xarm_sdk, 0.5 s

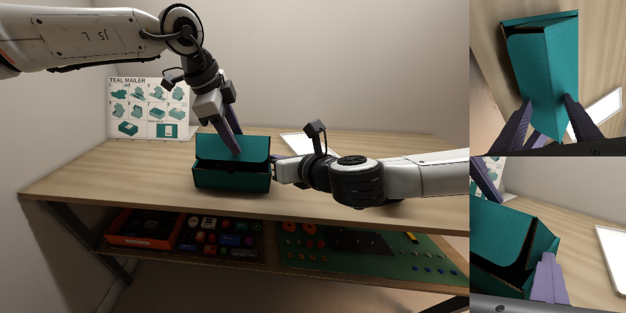R 560 -82 94, 85 29 -44, 32 -95 0, 0. L 541 30 161, 30 -34 -89, 95 -2 32, 56. Base. Head 4 34. Camera 156 7 365, 83 6 -55, 7 -100 0
right.set_servo_cartesian([560.4, -81.8, 93.9, 179.9, -64.0, 18.8])
right.set_gripper_position(0)
left.set_servo_cartesian([541.4, 29.6, 161.5, 160.2, 18.2, 82.1])
left.set_gripper_position(375)
base.move(0.0, 0.0, 0.0)
head.move(4.3, 33.7)

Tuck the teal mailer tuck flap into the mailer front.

right.set_servo_cartesian([560.4, -80.9, 81.2, 179.8, -62.1, 18.8])
left.set_servo_cartesian([546.9, 29.9, 127.2, 159.3, 18.0, 81.8])
left.set_gripper_position(373)
base.move(0.1, 0.0, 0.0)
